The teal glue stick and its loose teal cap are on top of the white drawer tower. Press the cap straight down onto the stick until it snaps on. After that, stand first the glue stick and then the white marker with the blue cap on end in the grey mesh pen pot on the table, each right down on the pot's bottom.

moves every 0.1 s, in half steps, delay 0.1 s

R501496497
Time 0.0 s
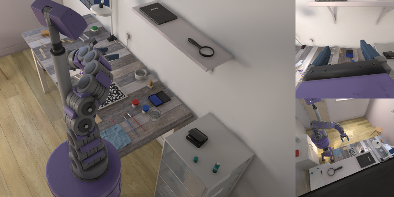C547 R467745566574529561567484427094e450695489

R506500494
R517506489499502503500e501492502
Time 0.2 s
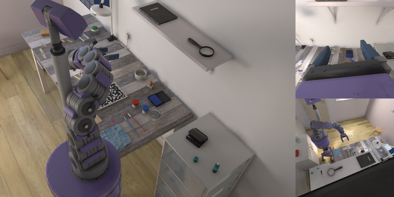C547 R467745566574529561567484427094e450695489

R540514480499504506500e517488497
R564520470499506506500
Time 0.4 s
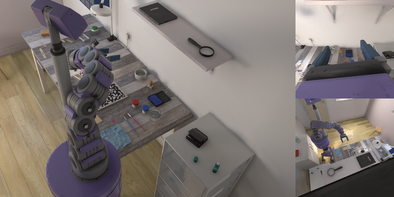C547 R469747565574530560566485427094e450695488

R582528458497508507500
R588532455496508509500
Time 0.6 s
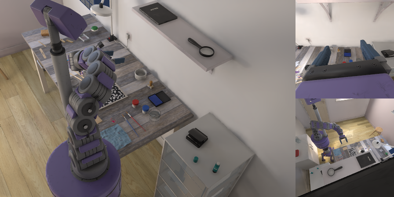C547 R477750562575532558565486425094e455694487

R591532453496510509500
R593530452496510509500
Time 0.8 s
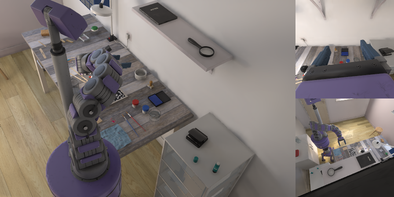C547 R484753558575535556563487424094e464695484

R589532450496512509500
R589532447496512509500
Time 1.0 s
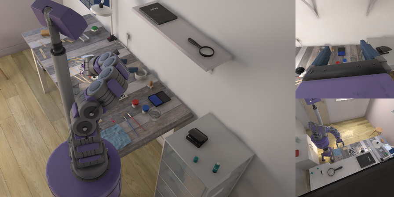C547 R497757552576539552560488421094e472697481

R586534445497512511500e560508472
R582534442497514511500
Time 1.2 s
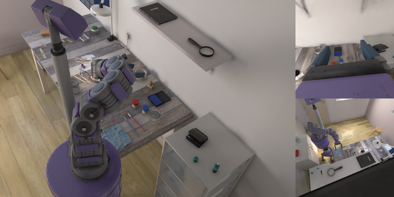C547 R506761546577542548557489419094e480698477

R581532438496516509500
R580532436496516509500e550506471
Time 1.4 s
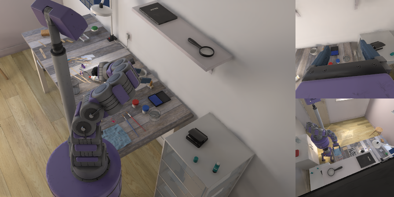C547 R515765540578545544553491416094e486699474

R578532433498518508500e536494478
R574532433499518510500e534494479
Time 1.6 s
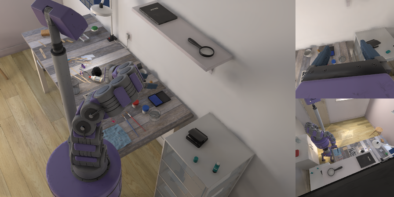C547 R525769533579548539548491413094e492700470

R573532429499518510500e542504469
R574532426499518510500e548510463
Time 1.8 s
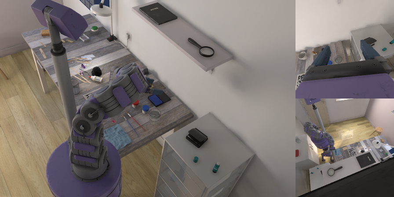C547 R533773526579551533542493410094e496699467

R570532424499520510500
R567532423499520510500
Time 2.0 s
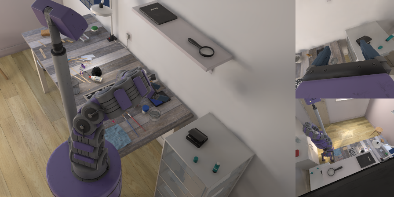C547 R541777518579554528537494407094e501700463

R565532419498520508500
R564532418498522508500e541514463
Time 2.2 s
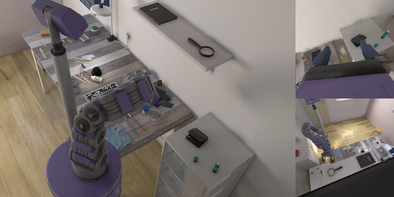C547 R548781510579557522530495405094e506702458

R562532417501522509500e539512464
R558532415501522509497
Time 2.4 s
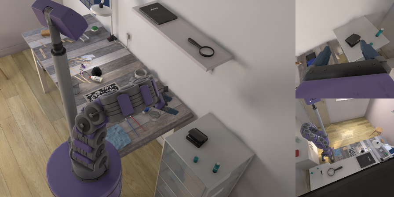C547 R556785501579560515522495403094e511703453

R554532412501522509500
R553532411501522509493
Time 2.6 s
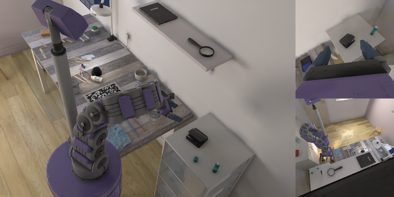C547 R562788492578562509514496401091e515705449

R552532409503522508500e534514456
R547532409501522506493
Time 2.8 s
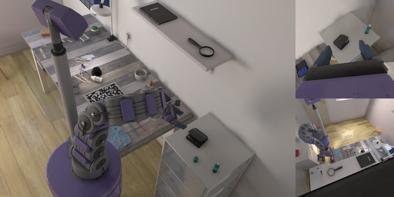C547 R568792482576565503506498400086e519707443

R545532409501522506500
R544532407503522508493
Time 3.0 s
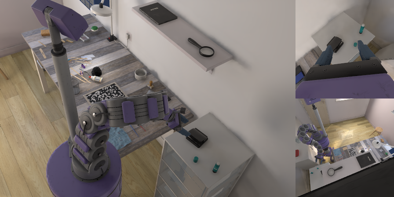C547 R573796472575566497498498400079e523709438

R541532411503522508500e528518454
R536530417501520506500e525518461
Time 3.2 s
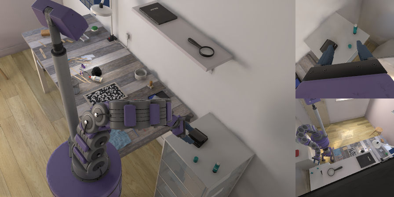C547 R579800462573568492490499401072e526711432

R525522435502516503500e519514470
R516514454502510503500
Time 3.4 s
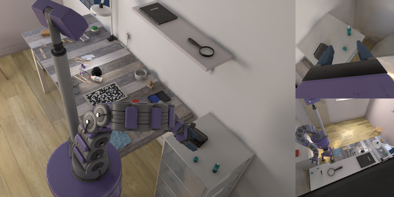C547 R583804454570570488483500401072e529713427

R508506474501506502500
R503500489500502500497
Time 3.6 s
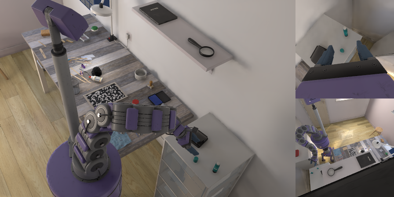C547 R584805450569571486480500402072e530714424

hold
hold
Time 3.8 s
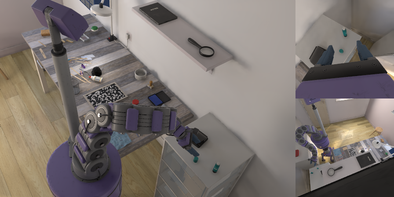C547 R585805450569571486480500402069e531714424

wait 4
R496496498
R495494496
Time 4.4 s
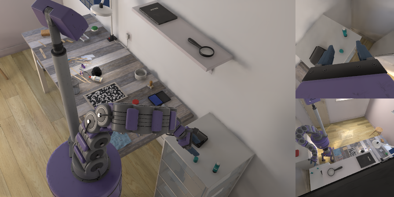C547 R585805450569571486480500402069e531714424

hold
hold
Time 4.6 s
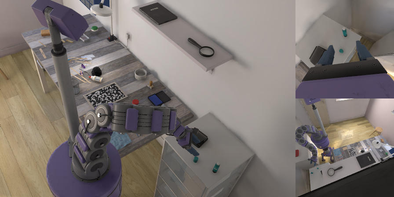C547 R584805450569571486480500402069e530714424

R499500498
R501508502
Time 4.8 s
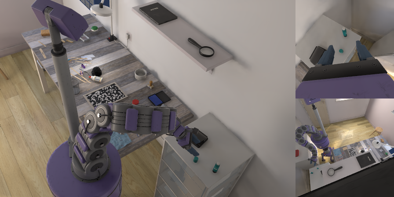C547 R584805449569571486480500402069e530714423

R503518505499500503495
R506536513501500506500
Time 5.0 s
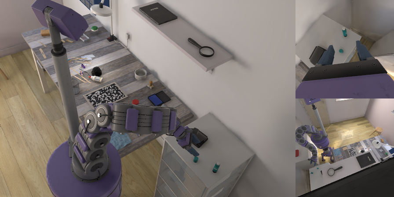C547 R584806450569571486480500402069e531715424

R511554517503502508492
R514572522503500508500
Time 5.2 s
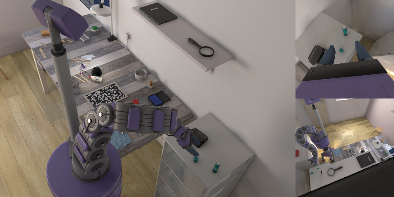C547 R585810451568572486480500402064e532717426

R513580525501500509496e528552553
R512574523501500509500
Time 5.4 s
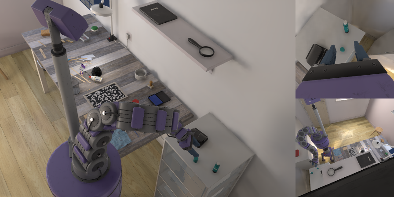C547 R587818454565575486479500402058e535723430

R508566521503500508500
R507544512503500505500
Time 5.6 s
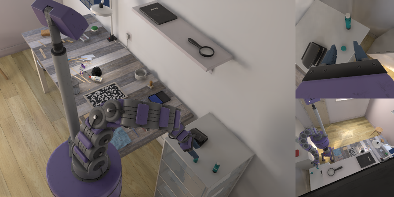C547 R589826457562577486479499402054e538728436

R500526507
R501508502501500502500
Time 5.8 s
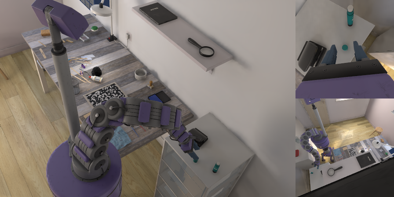C547 R590832458561578487479500402054e539732439

hold
hold
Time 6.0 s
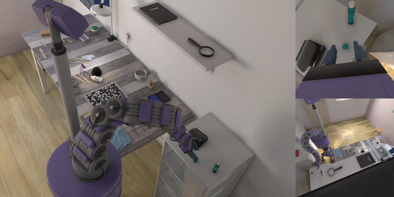C547 R590834459560579487479500402054e539733440

hold
hold
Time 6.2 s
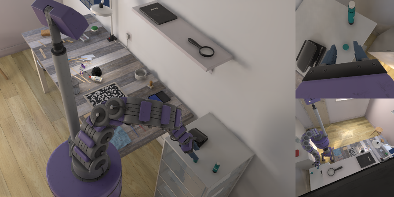C547 R590834459560579487479500402054e539733440

R502510496500500500495
R507524496500500500489
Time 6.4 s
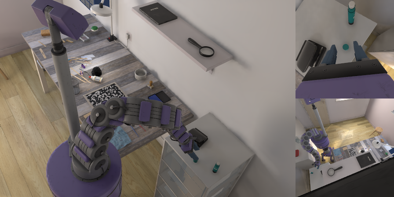C547 R590834459560579487479500402054e539733440

R511542495
R511556495500498500497
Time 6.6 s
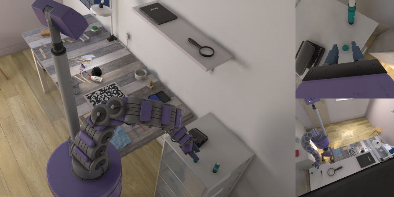C547 R591836459560579487479500402043e540735441

R507548496e511540526
R504528495e510520520
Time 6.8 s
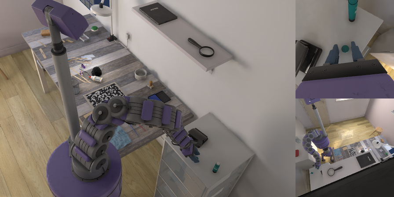C547 R593844458560579487480499402040e541740443

R498514497e506512513
R498502497e501506506
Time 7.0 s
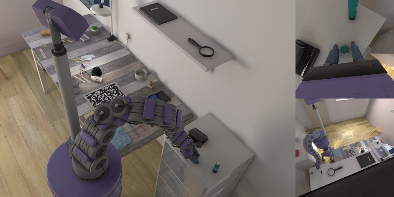C547 R593847458560579487480499402040e542742445

Re500502504
R498496497502500499460
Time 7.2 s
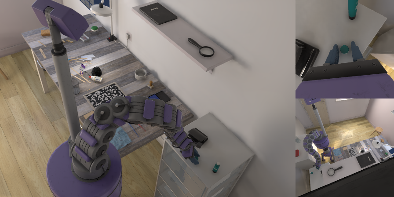C547 R593847458560579487480499402040e542743446

hold
R499496498500500500500
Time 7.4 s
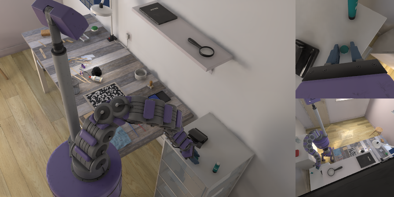C547 R593847458560579487480500402031e542743445

hold
hold
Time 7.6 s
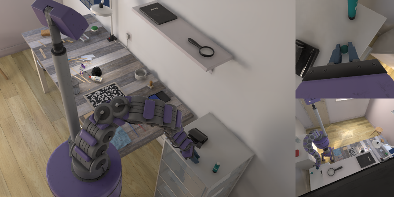C547 R593847458560579487480500402024e542743445

hold
R501484497
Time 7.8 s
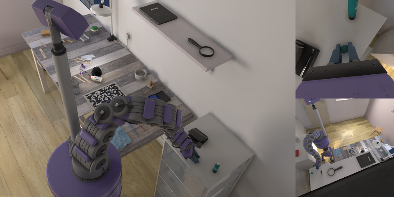C547 R593847458560579487480500402024e542743445

R504468495501500497500
R506442491500500496500
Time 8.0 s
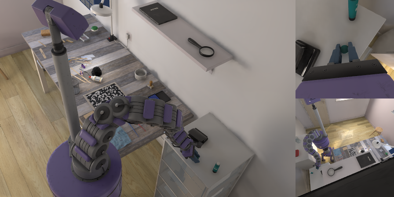C547 R594845458560579487480500402024e542742445

R513422487499500494500
R525410480497500492500
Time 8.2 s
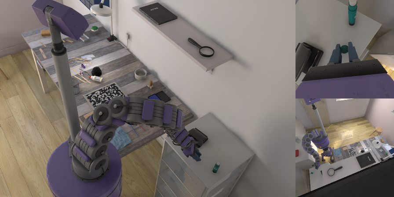C547 R595838457562577487480500402024e542738442

R540412473498500489500
R560432460498500489500
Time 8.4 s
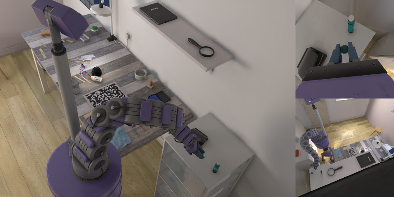C547 R598828455564575486480500402024e541731439

R578456452498500489500e520482483
R579482449498500489500e529504489
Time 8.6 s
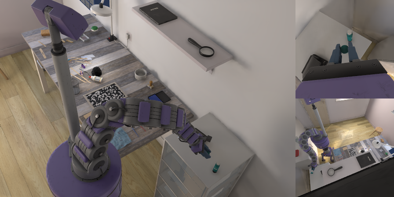C547 R606822451567573486480500402024e542727435

R574494452498500489500
R553500465
